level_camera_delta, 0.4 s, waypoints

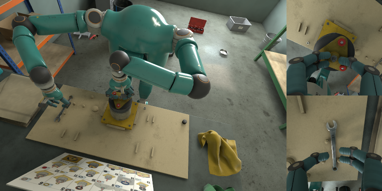R -358 712 406, 1 100 0, -98 1 22, 22, tips 0 -20 130, 12 19 131, -12 19 131. L -42 595 403, 1 100 1, -97 1 -23, 18, tips 0 18 129, 12 -16 130, -12 -18 130. Base. Camera 766, 10 81 58, 99 -12 0

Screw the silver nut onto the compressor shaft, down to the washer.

R500500500500500500501t500499500i500500500m500500500 L510479503500487500502t500501501i500498500m500501500 B500500500
